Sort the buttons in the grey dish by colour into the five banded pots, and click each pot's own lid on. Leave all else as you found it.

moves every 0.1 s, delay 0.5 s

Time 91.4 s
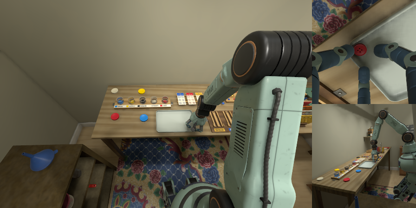C552 R562674339500600500454500589033t500476646i521512646m479512647e556532304

R500505501
hold
Rt500499501
Rm499499500
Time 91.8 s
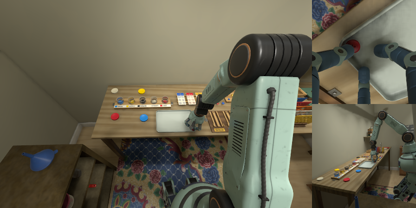C552 R561675342500600500455500589033t500476646i521512646m479512647e556534306

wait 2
R497502502m498499500
R495502504
R492501507t500498501m499500500
R490501508m500501500
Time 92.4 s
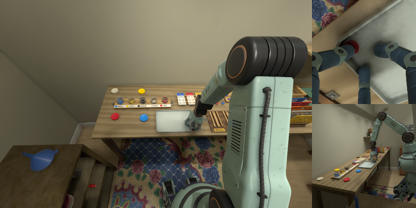C552 R561677343500600500455500589032t500476646i521512646m480513646e556536308

R489502508m501501500
R490502508
R491502507
R492501506
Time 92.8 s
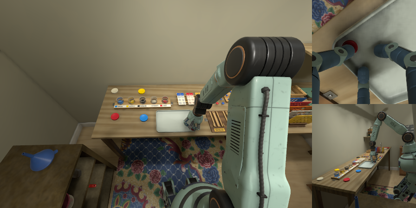C552 R560677345500600500455500589032t500476646i521512646m478512646e555536308

R496498504t500498501
R499494500
R501491497500497500500t500499500
R503491494500493500500t500501499
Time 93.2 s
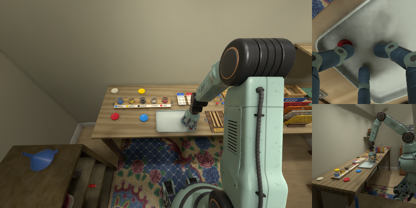C552 R556677348500600500455500589033t500476646i521512646m479513646e553537309

R505495492500488500500
R507499490500484500500
R507500490500484500500
R505499492500486500500
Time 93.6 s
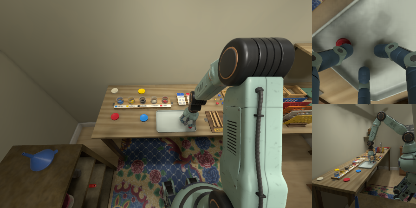C552 R554676349500600500455500589034t500474647i521512646m479513646e552536308

R503500494500489500500
R503500496500492500500
R502500497
hold
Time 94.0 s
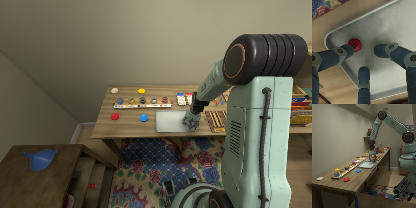C552 R556674345500600500438500578033t500475646i521512646m479513646e553534306

hold
hold
R501507500498502498500t500504500i496498500m504497500
R502513499497503496500
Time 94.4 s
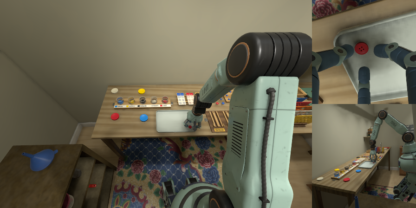C552 R558674343500600500427500568033t500475646i521512646m479513646e554533305

R501513500498502497500t500504500i496498500m504497500
R500509500t500504500i496498500m504498500
R500505500t500504500i496498500m504498500
Rt500504500i496498500m504498500
Rt500504500i496498500m504498500
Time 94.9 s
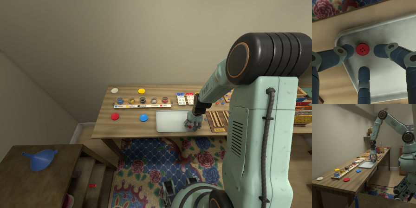C552 R558675343501600499428501569031t500476646i521512646m480512646e554534306

Rt500501500i499500500m501500500
Rt500503498i496498498m504498498
Rt500505498i494497497m506496497
Rt500505498
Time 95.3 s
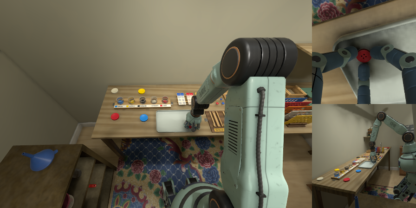C552 R559679343504600497429504571020t500482646i516509646m485509646e553537309

R500501499
R500497499t500502499i496497498m505498498
R500490500t500503499i495497498m505498498
R499479502t500504498i494496497m506497497
R496471504t500505497i493496496m507496496
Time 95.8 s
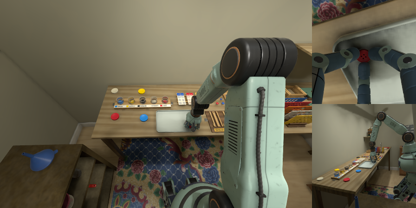C552 R559679343504600497429504571014t500485646i513508646m487508646e553537309

R489466514500500501500t500506497
R481468525i493496496
R473479536
R468490544501500501500
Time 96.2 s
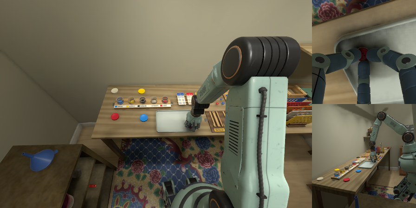C552 R559677342504600497429505570009t500487645i511506645m490506645e553535307

R466498546
R465500546501500501500
R466500546501500501500
R466500547
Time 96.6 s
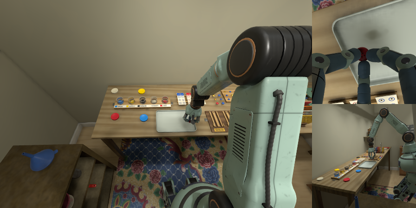C552 R554663348503600498429504570009t500486645i511506645m490506645e551529301

R466501546502500501500
R467501543
R471502538
R478505530501500501500
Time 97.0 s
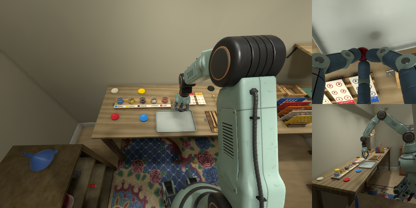C552 R540661368502600498429503570009t500486645i511506645m490506645e544536308

R486508520
R492510511501500501500
R496507505
hold
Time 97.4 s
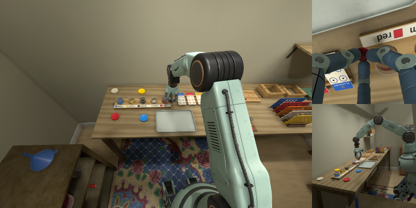C552 R527661385501600499429502571009t500486645i511506645m490506645e537550317

hold
hold
R501499500t500503498i496497497m504497497
R501498500t500491501i508504501m492504501
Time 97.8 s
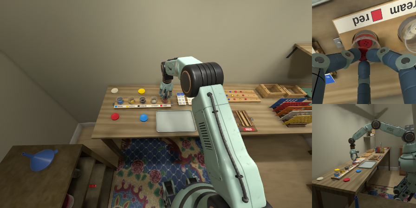C552 R518664397501600499429501571009t500486645i511506645m490506645e534560322

Rt500477501i521512502m479512502
Rt500473501i525515502m474515502
Ri519511501
R499499499t500492500m490506500
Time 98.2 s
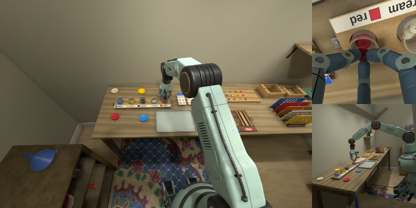C552 R517664397500600500429500571009t500486645i511506645m490506645e534561322

R499492496
R498485491
R496484478500499500500
R494487464500497500500
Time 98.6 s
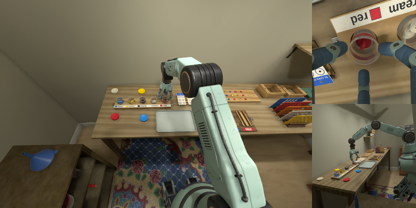C552 R518664397500600500429500571047t500466646i527515646m473515647e534561322

R492493450500496500500
R490497441500496500500
R489499439499496500500
R489500437499495500500
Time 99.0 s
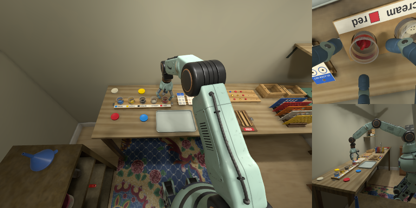C552 R517660394500600500429500570068t500458646i536521646m464521646e534557320

R489501438499495500500
R489500438499496500500
R489500438499496500500
R490501437499496500500
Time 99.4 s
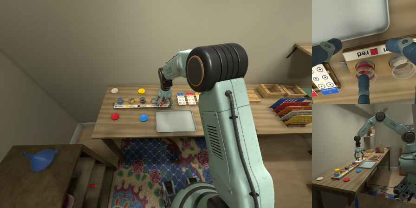C552 R513657372500600501425499566068t500458646i536521646m464521646e533540309

R490501438499496500500
R490500442499495500500
R491500450
R493500460499498500500
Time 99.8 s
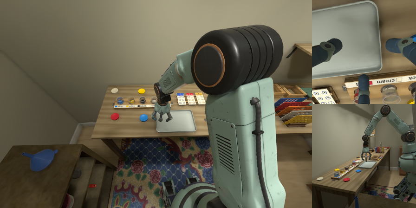C552 R508657345500600501421499561068t500458646i536521646m464521646e532528296

R495500471
R496500482
R498501491
hold
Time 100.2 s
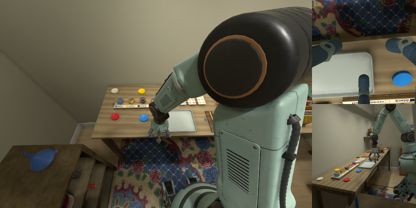C552 R504657319500600501417499556068t500458646i536521646m464521646e530520284

R500500500
hold
hold
B507502500
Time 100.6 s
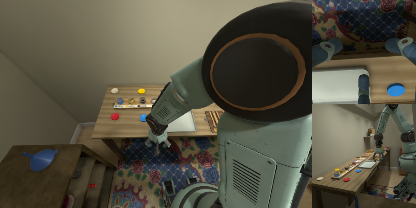C552 R502657308500600501416500555068t500458646i536521646m464521646e530517279

B518506500
B531510500
B543514500
B552516500
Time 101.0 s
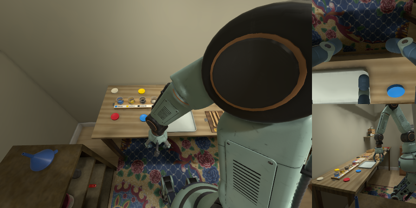C552 R502657307500600501416500555068t500458646i536521646m464521646e529517278

B558518500
B560519500
B558519501
B555517501
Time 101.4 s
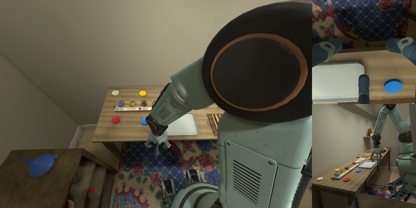C552 R502657308500600501416500555068t500458646i536521646m464521646e530517277

B548515500
B539513500
B528509500
B516505500
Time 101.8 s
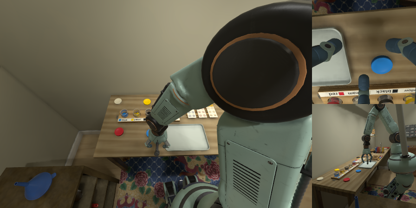C552 R502657307500600500416500555068t500458646i536521646m464521646e530517278

hold
hold
hold
hold
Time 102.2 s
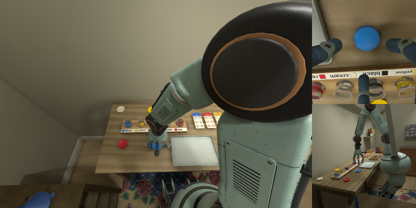C552 R502657307500600500416500555068t500458646i536521646m464521646e530517276

hold
hold
hold
R500508500
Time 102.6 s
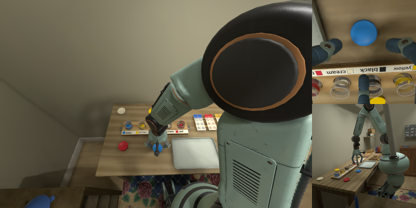C552 R502657307500600501416500555068t500458646i536521646m464521646e529517279

R500517500
R500524499
R500528499
R501530499
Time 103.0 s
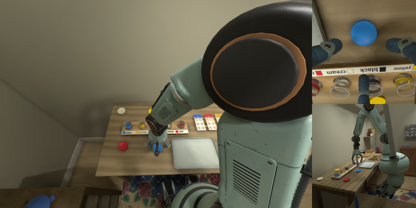C552 R502657307500600500416500555068t500458646i536521646m464521646e529517278

R501529500
R500525500
R500520499
R500513499
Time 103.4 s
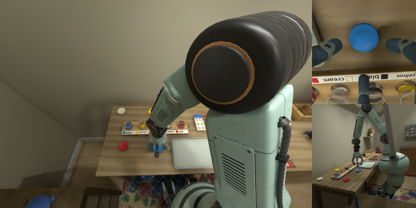C552 R502665307500600500416500555068t500458646i536521646m464521646e526521283

R500508500
hold
hold
hold
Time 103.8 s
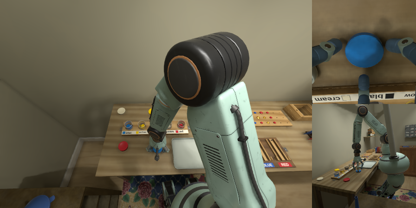C552 R503676307500600500416500555068t500458646i536521646m464521646e519529292

Rt500505500i496498500m504498500
R500501501
hold
Rt500505500i496498500m504498500
Rm504498500
Rt500505500i496498500m504498500
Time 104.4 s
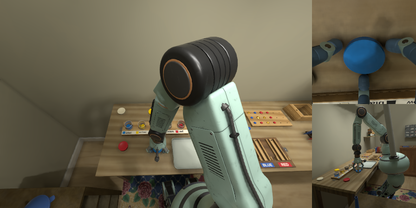C552 R502680307500600501416500555068t500458646i536521646m464521646e518532295

Rt500505500m504498500
R500500500i500500501m504498500
R500495500t500506498i492495498m508495498
R500488501t500518493i477486491m523486490
R499476501t500529487i463479480m535479480
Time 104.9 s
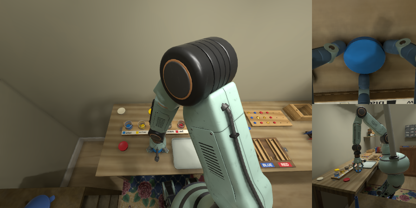C552 R502680307500600500416500555059t500464646i533519646m468519646e518532295

R498466502t500531486i461478477m538478477
R489460508t500530486m537479478
R478459517
R464471528m537480478
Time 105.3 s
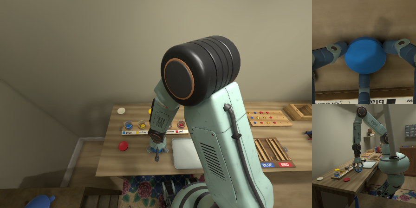C552 R503678307500600500416500555054t500466646i532518646m470518646e518531294

R454486536
R449496540
R448499541
R450500540
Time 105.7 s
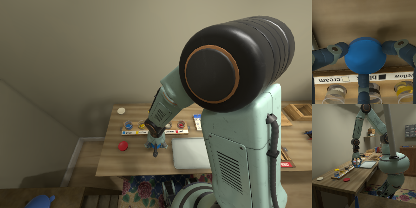C552 R500665309500600501416500555051t500468646i531518646m471516646e524522285

R452500538
R459501533
R467502526
R477503518
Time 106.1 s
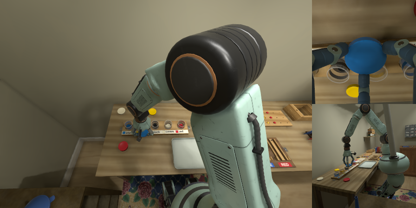C552 R482657323501600500416500555051t500468645i531518646m471517646e519525286

R485504512
R493503506
Rt500529487i462477477m538481478
hold
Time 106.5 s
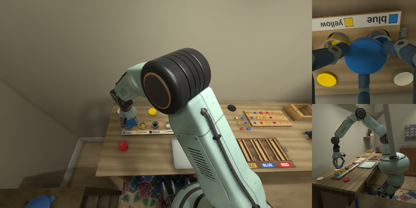C552 R460657340501600500416501555051t500468645i531518646m471517646e509537293

hold
R500500500
R500501499
R500508492504500500500
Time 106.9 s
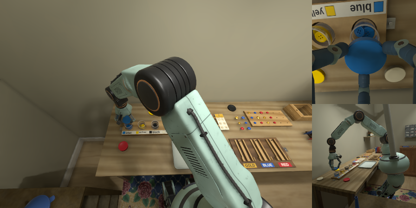C552 R455658344501600500416500555051t500468645i531518646m471517646e504543296

R500514486507500500500
R500514488510500500500
R500511493510500499500
R500508498507500500500
R499506500i461479477
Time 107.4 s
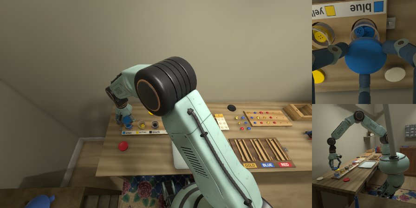C552 R455658344500600500416500555051t500468645i531518646m472518646e504542296

R500503503499500500500
R500501506497500500500
R501502506494500500500
R501503504491500500500
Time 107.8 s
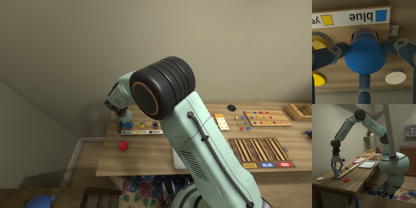C552 R455664340501599513416493554051t500468645i531518646m472518646e502541293

R501503501491500501500
R500503500492500501500
hold
hold
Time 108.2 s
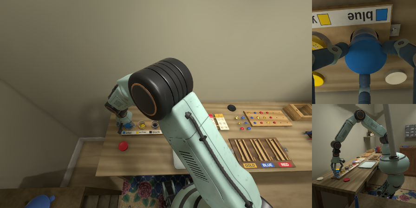C552 R455666341501599514416493554051t500468645i531518646m472518646e502542294

hold
hold
R500505500
R500509500
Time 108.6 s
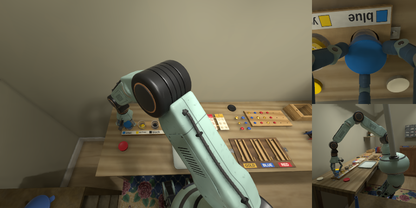C552 R455667342500600501416499555051t500468645i531518646m472518646e502545297

R500511500
R500514500
R500513500t500529486i462478478m536478478
R500511500
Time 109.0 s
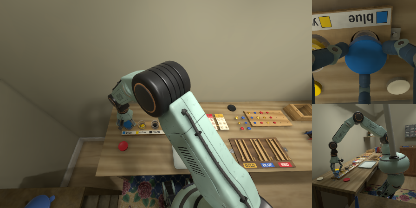C552 R455667342500600500416500555051t500468645i531518646m472518646e502546298

R500504500
R500498500
R500495500
R501493500
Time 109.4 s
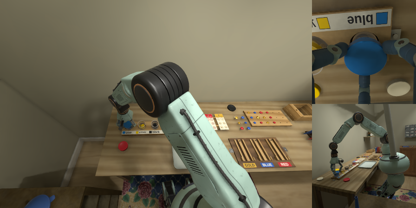C552 R454669342499600501416499555051t500468645i532517645m472517645e501547299

R501494500
hold
hold
hold
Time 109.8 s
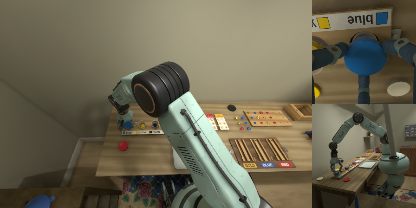C552 R455668342500600500416500555051t500468645i532517645m471516645e502546298

R500503500t500516495i479488492m520489492
R500506500t500501500i499500500m501500500
R500505500t500498500i502501500m498501500
Rt500496500i503501500m497501500
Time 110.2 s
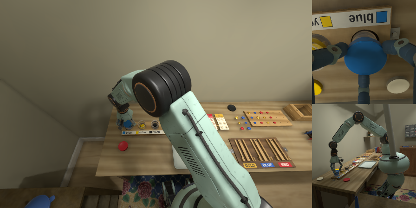C552 R455666342500600500416500555051t500468645i531517645m471516645e503545297

Rt500494500i504502500m495502500
R500499500t500493500i504503500m495503500
R499494499t500495501i501502501
R499488497m498501501
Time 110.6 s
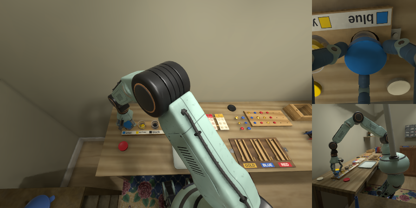C552 R455668342500600500416500555054t500467646i533518646m470518646e502546298

R499481490499503500500
R497477481499506500500
R493480465500510500500
R491490451500512500500
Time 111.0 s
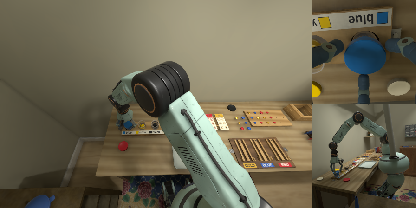C552 R455668342500600500416500555066t500460646i537520646m465520646e502546298

R490503445500514500500
R491516450499514500500
R494526463499512500500
R496531479499510500500
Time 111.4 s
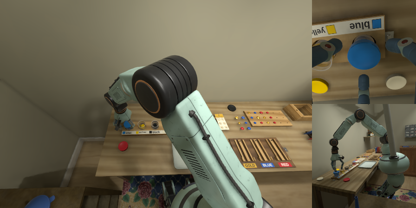C552 R454659336500600500420500560068t500458647i536521647m464521647e504541294

R498527490500506500500
R499519497500502500500
R500510499
hold
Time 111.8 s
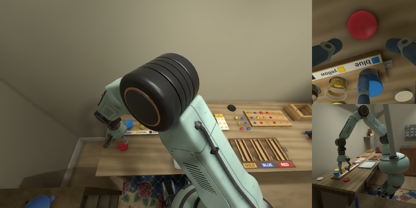C552 R450662314500600500434500575068t500458647i536521647m464521647e502535285

hold
hold
R500506500
R500512501
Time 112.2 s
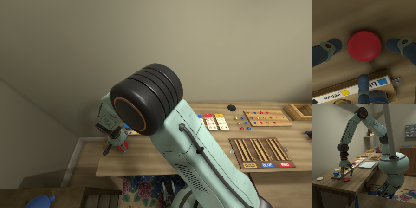C552 R449672310500600500439500580068t500458647i536521647m464521647e496540285

R500515501
R500514500
R500511500
R500507500
hold
